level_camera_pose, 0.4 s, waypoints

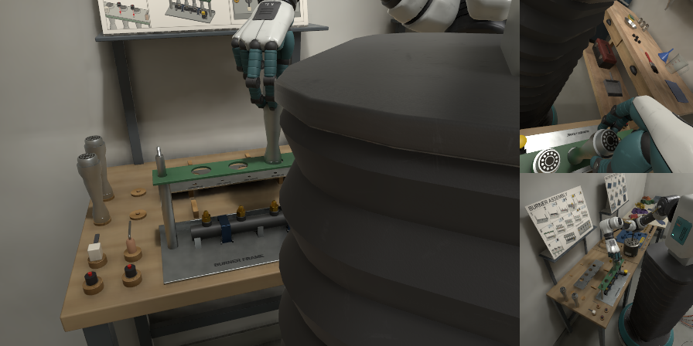R 17 147 568, 0 100 -3, -42 -2 -91, 31, tips 16 22 124, 24 68 126, 6 68 125, -10 43 56, -22 42 51. Base. Camera 393, -1 44 90, 100 2 0
R504537392500600497458498409031t500500500i500500500m500500500r500500500l500500500 B500500500

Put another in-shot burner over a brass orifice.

R504539392500600497458498409016t502523493i498487496m501491497r500499500
